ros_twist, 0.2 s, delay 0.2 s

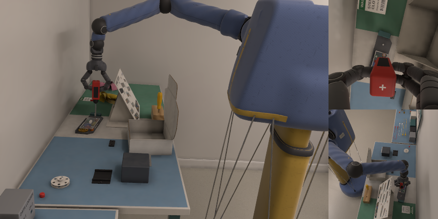R 897 -240 201, 1 1 -100, -95 -33 -1, 36, tips 0 -31 158, 15 28 161, -15 28 160. Camera 326 1336 666, 10 -94 -32, -99 -13 8

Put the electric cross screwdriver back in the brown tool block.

twist: {linear: {x: -0.069, y: 0.139, z: 0.135}, angular: {x: 0.00, y: 0.01, z: -0.05}}
gripper: {position: 0.021}
thumb: {thumb_x: 0.000, thumb_y: 0.000, thumb_z: 0.000}
index: {index_x: 0.000, index_y: 0.000, index_z: 0.000}
middle: {middle_x: 0.000, middle_y: 0.000, middle_z: 0.000}
